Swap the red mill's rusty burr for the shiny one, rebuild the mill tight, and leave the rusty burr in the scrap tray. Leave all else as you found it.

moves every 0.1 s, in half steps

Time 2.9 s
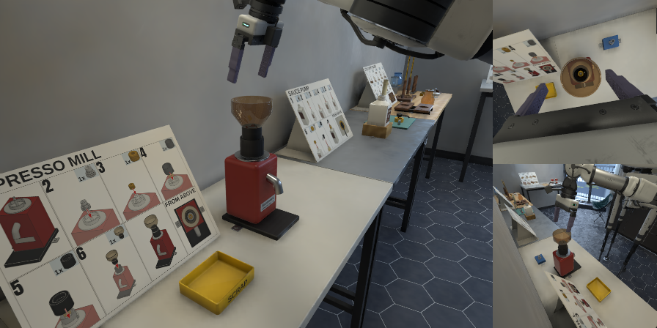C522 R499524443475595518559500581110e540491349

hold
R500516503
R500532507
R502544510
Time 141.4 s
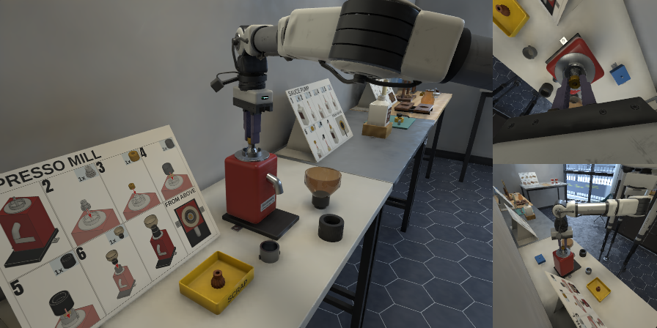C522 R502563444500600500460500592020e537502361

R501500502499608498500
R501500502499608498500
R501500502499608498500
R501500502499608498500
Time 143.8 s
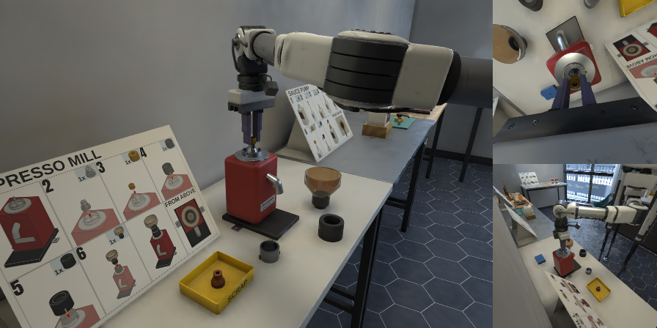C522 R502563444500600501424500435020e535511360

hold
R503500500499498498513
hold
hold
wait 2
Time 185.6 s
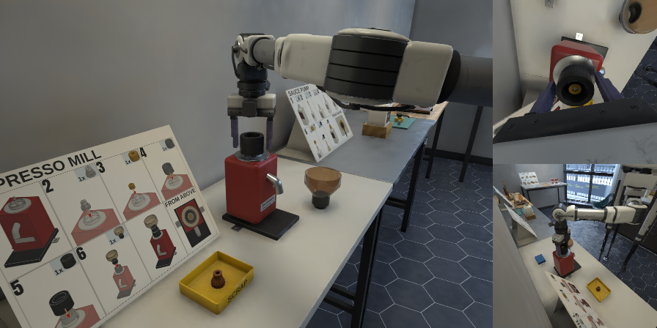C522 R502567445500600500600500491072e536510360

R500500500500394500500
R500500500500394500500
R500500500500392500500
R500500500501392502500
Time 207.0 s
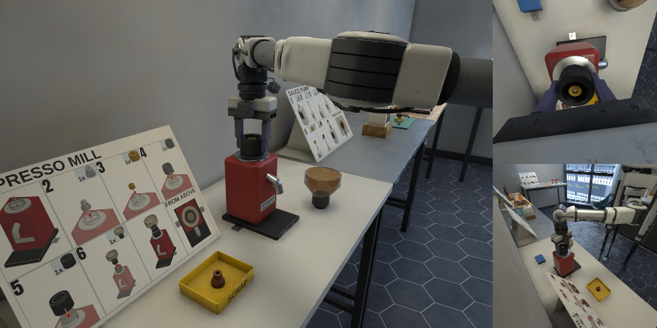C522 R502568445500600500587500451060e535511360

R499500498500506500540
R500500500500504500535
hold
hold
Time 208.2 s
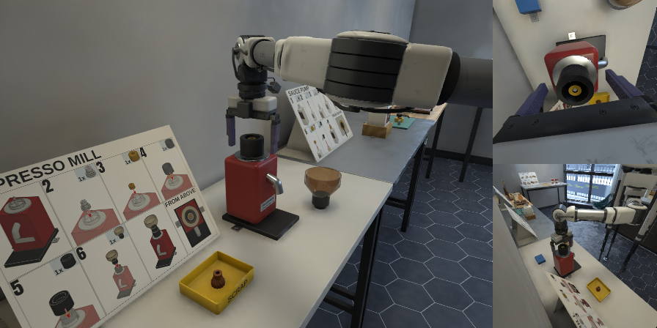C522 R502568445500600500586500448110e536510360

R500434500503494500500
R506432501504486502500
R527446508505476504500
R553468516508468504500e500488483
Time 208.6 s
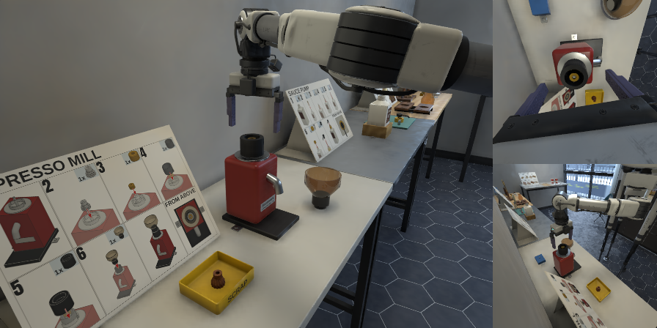C522 R504553445498600502590503457110e536504359

R574486521510464503500e499494481
R582498523510464503500
R586500525510464503500
R588500524510464503500
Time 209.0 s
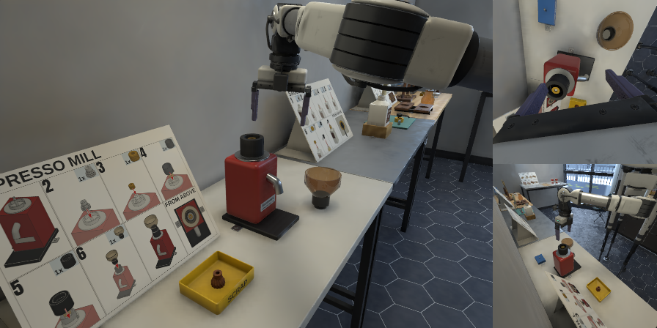C522 R520552450494599508598507482110e537502356

R586502525511464502500
R583506524513464501500
R577512522512464499500
R570518519512464499500
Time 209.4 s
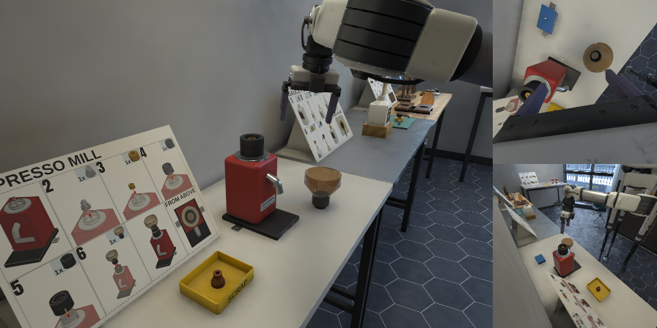C522 R538553455490598514599509509110e537500356

R562526518513464498500
R552536515513464498500
R537552511513464498500
R523566508513464498500
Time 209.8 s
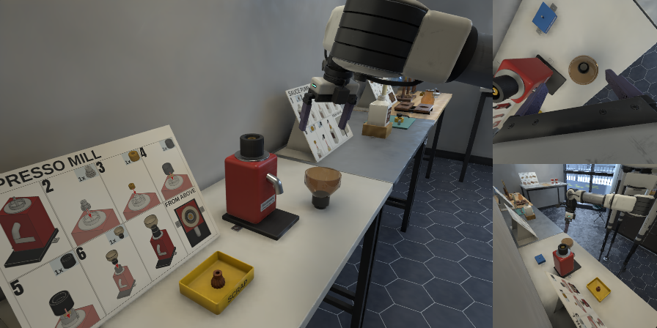C522 R548559458487597519594506532110e537501358

R512578506513466498500
R502582503513468498500
R500572500510478498500
R500558500506490498500
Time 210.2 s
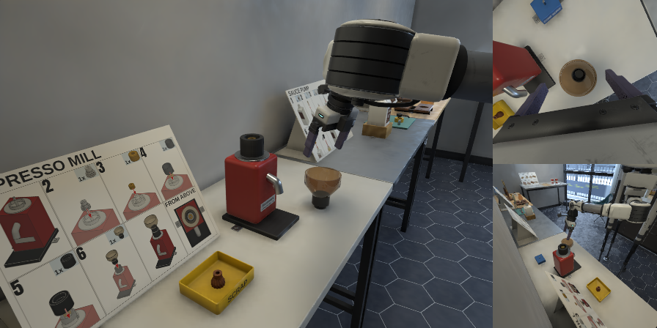C522 R550575459483595524584501555110e535509358

R500540500502496499500
R500526500
hold
R500504500
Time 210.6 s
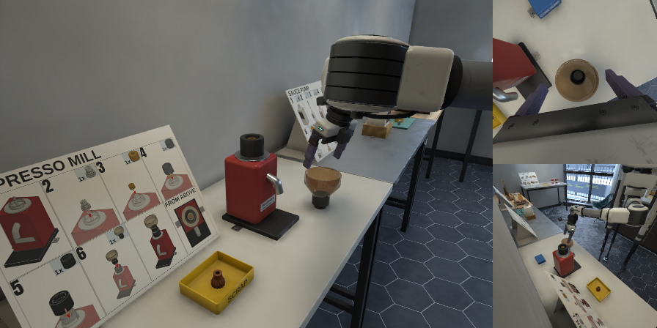C522 R550583459483595525582500557110e535513358

R500500500
hold
hold
R500516500
R499532498
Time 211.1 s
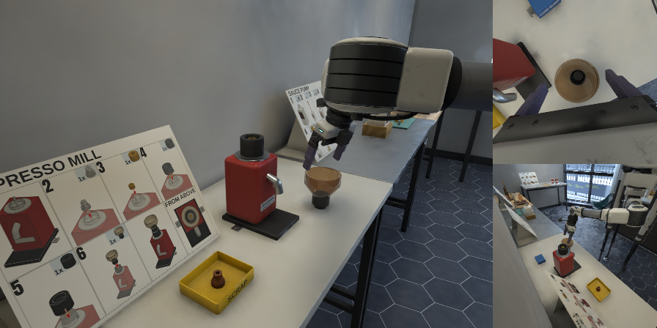C522 R550585459483595525582500557110e535513358

R500542500
R498542501
R500540500
R500536500
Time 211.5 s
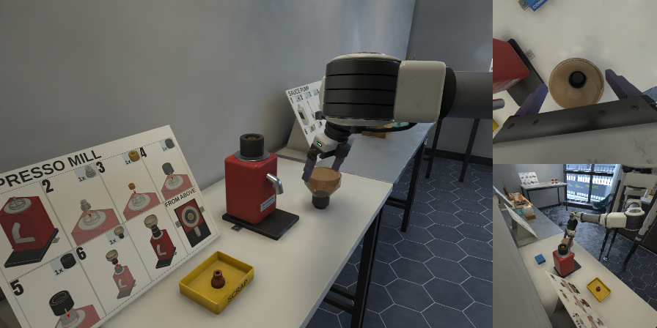C522 R550594459483595525582500557110e535518359

R500534500
R498532501
R499526498
R500518500
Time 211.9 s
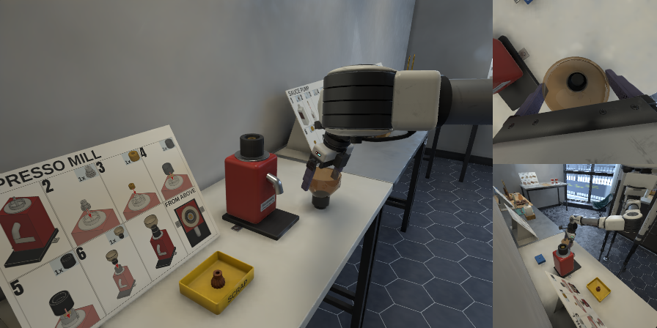C522 R550599459483595525582500557110e535521360

R500508500
R500504500
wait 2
R500500500500500500494
hold
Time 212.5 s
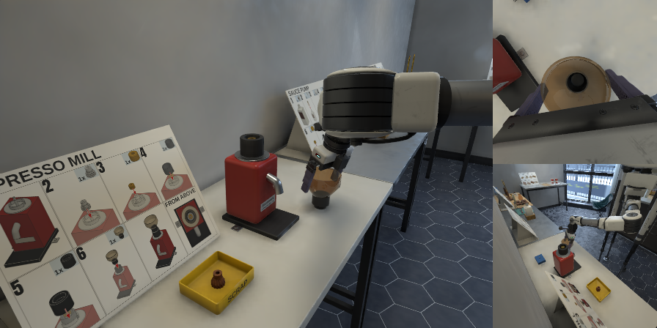C522 R550601459483595525582500557110e535522360

hold
hold
R500498500500500500494
hold
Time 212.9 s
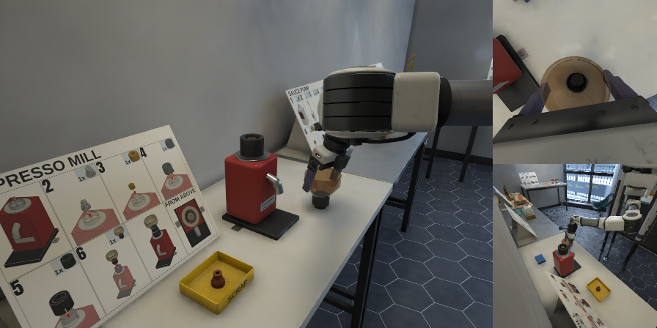C522 R550601459483595525582500557100e535522360

R500500500500500500494
hold
R500500500500500500494
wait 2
R500478500
R500452500
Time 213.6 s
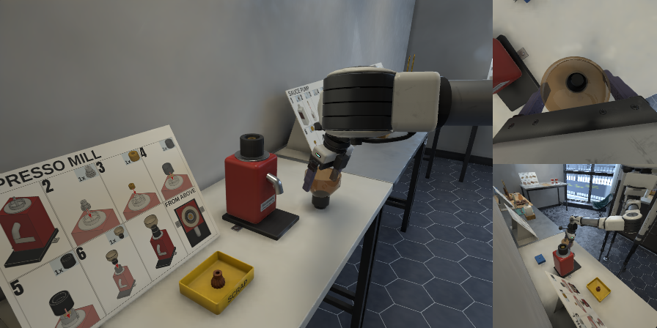C522 R550599459483595525582500557100e535521360

R500422500500496500500
R499402498500492500500
R500390500500490500500
R500386500500490500500
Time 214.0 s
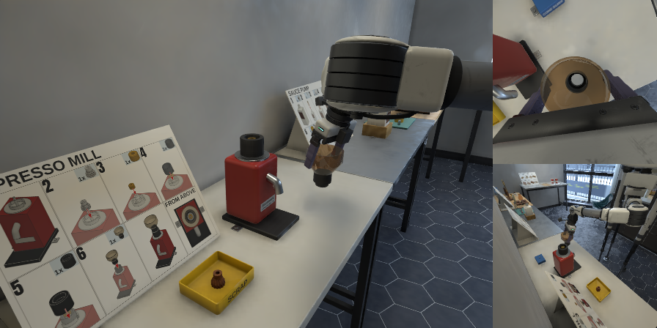C522 R550583459482595525580500560100e535511358

R498386501498490501500
R494386499498490501500
R488388496500490500500
R474390494500488500500
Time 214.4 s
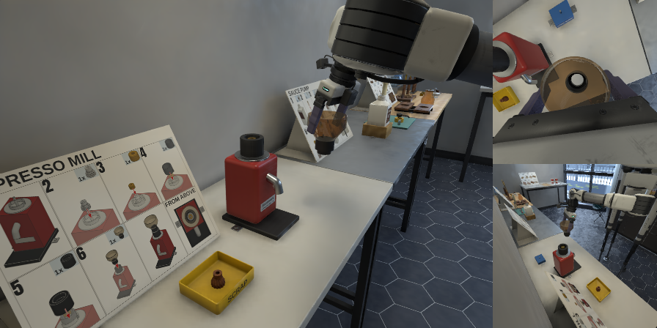C522 R549556458480595523575500566100e537499357

R453400489500488500500
R434414483500488500500
R413436478500486500500e504488478
R399458475500486500500
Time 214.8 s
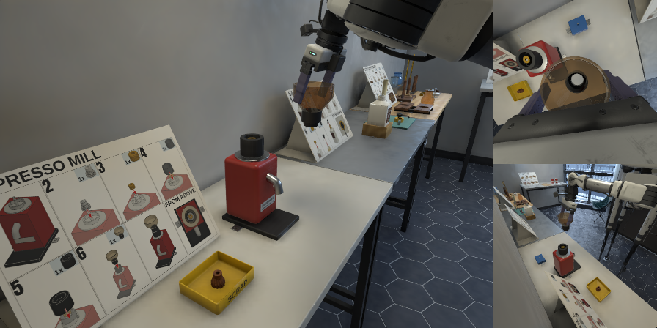C522 R538539456478595521569500572100e539492353

R393480473500488500500
R390492472501490502500
R390498472501490502500
R396502473501492502500
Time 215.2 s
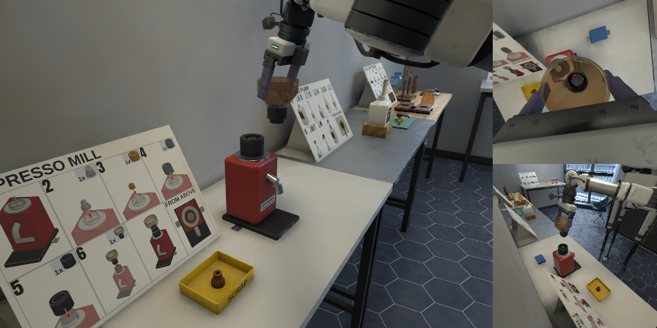C522 R513535449477595520562499578100e539494349

R416512478498494501500
R442522484498494501500
R471522494
R492518499
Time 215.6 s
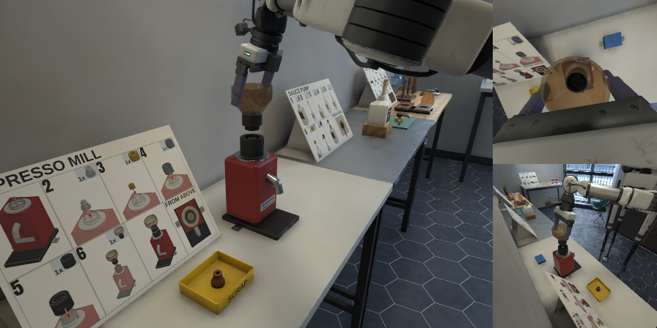C522 R500538446476595518559500581100e538497349

R500510500
hold
R500500500
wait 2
R502506499
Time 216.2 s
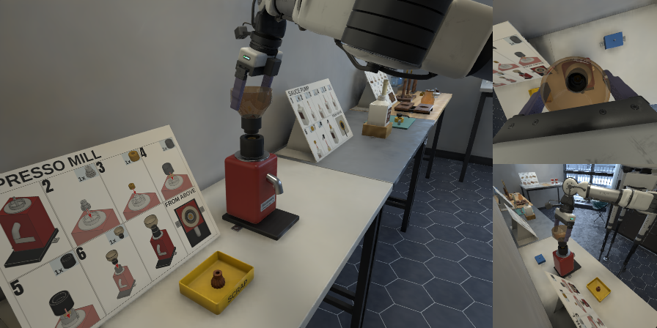C522 R500540446475595518559500581100e538497349

R502512499
R500516497
R500516500
R500516500
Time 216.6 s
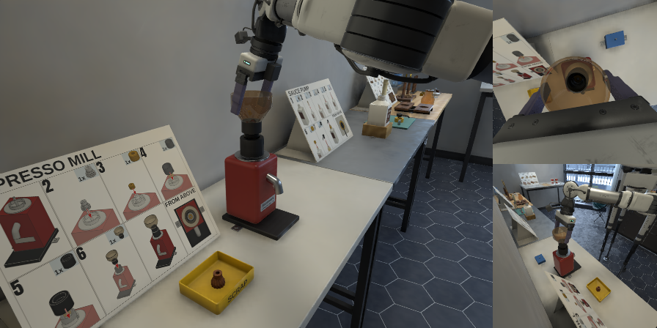C522 R500542446475595518559500581100e537498348

R501512502
R500506500
R500502500
hold
hold
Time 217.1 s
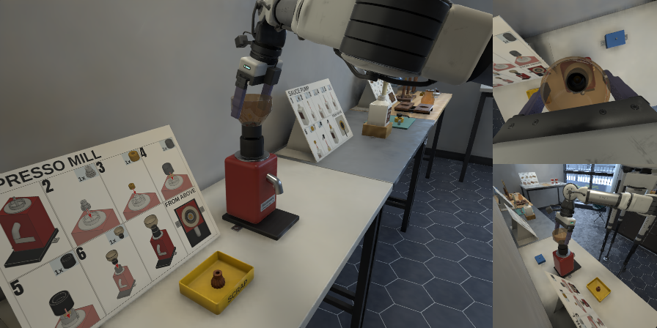C522 R500545446475595518559500581100e537499348

R500504500
R500508500
R500510500
R500508500
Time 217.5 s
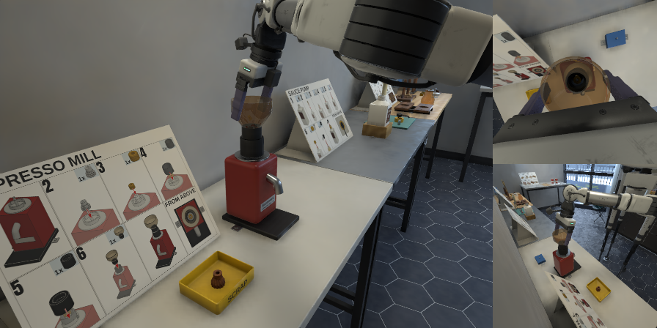C522 R500546446475595518559500581100e537500348

hold
R500508500500500500500
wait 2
R500504500500500500510
R500502500
hold
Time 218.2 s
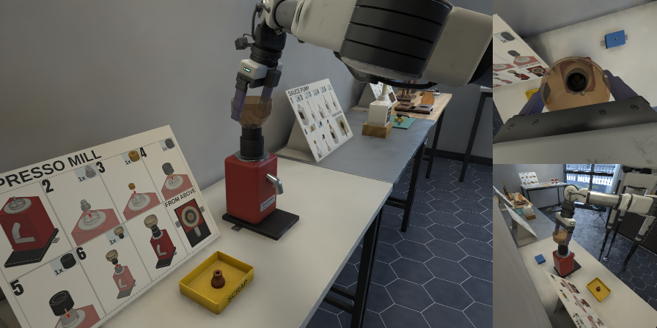C522 R500546446475595519559499581100e537500348

hold
hold
hold
R500498500
hold
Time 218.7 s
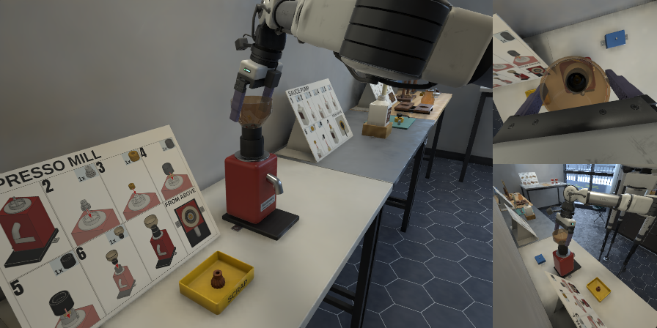C522 R500546446475595519559500581110e537500348

hold
hold
R500478500
R500456500
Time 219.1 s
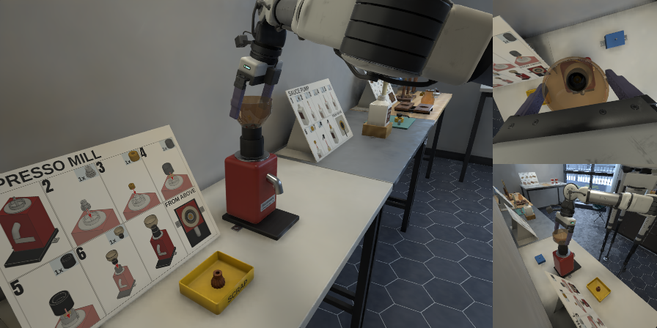C522 R500543446475595519559500581110e537499348

R500438500
R505434497
R525436480
R548446464
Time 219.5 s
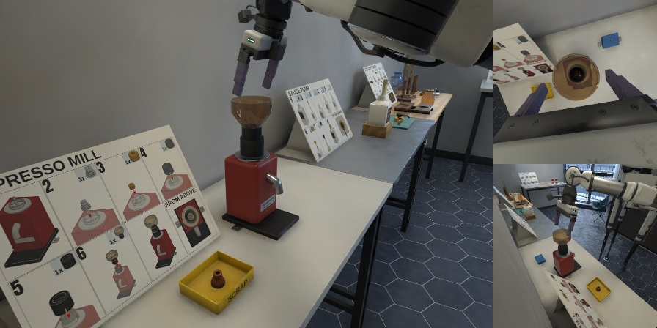C522 R502531444475595519559500581110e539493347

R570462446
R583476437
R589484432e519486426
R589486435e519490433
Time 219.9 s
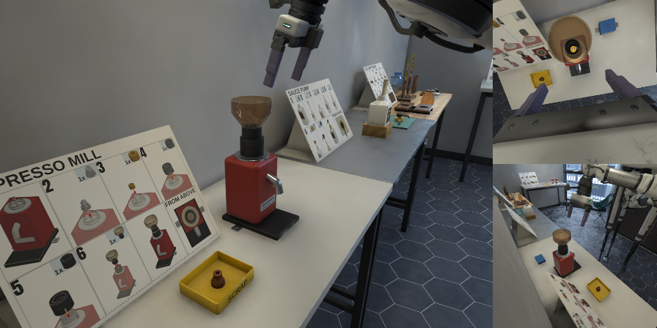C522 R520524430475595519559500581110e543488333

R574488445499500498500e518492446
R556490458
R535494473
R521498485
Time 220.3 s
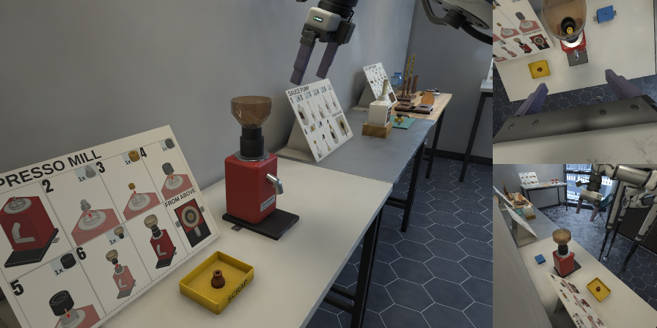C522 R531522422475595519559500581110e546486323

R510500493
hold
hold
R500500500
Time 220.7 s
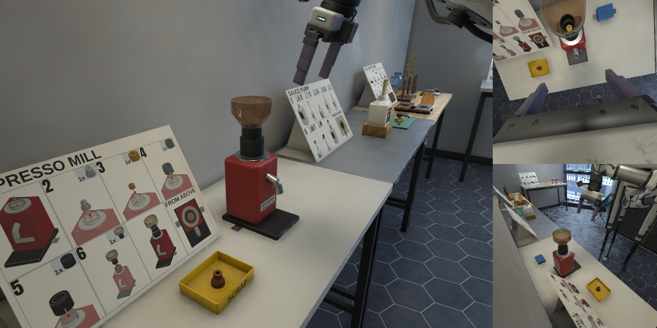C522 R531522422475595519559500581110e546486322

hold
hold
hold
hold
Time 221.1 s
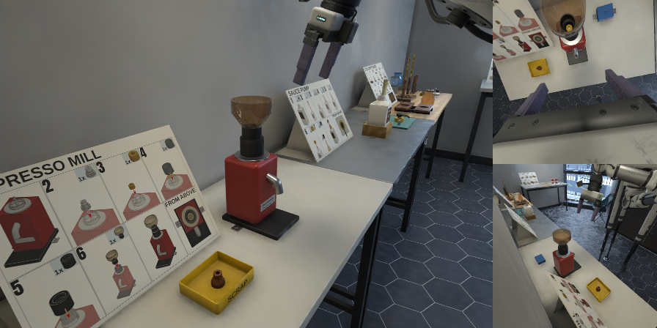C522 R532522422475595518559500581110e546486322

done
